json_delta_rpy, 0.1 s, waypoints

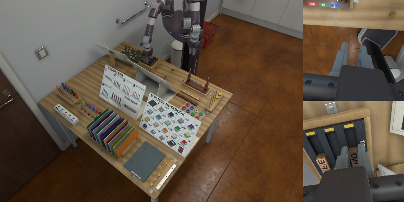R 431 154 87, 3 2 -100, 89 46 3, 19. L 138 431 269, -1 0 -100, 35 -94 -1, 23. Base. Camera 1013 1646 1420, -24 -59 -77, -91 41 -3

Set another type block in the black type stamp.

{"right": {"position": {"x": 3.0, "y": -2.1, "z": -1.9}, "rotation": {"roll": -0.4, "pitch": 0.6, "yaw": -0.1}, "grip": 0.14}, "left": {"position": {"x": -0.3, "y": -0.4, "z": 0.3}}, "base": {"forward": 0.3, "left": -0.3, "turn_left": 0.0}}
